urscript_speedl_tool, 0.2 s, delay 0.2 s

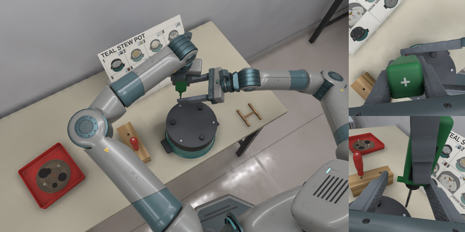R 26 941 544, -90 44 7, 7 0 100, 72. L 24 898 561, 1 98 20, 100 0 -7, 42. Base. Camera 1227, 0 91 42, 100 0 0

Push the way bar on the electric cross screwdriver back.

speedl(in_tool([0.002, 0.037, -0.068, 0.00, 0.00, 0.00]), a=5) # right
rq_move(112) # right
speedl(in_tool([0.000, 0.000, 0.000, 0.00, 0.00, 0.00]), a=5) # left
rq_move(192) # left
set_base([0.000, 0.000, 0.00])
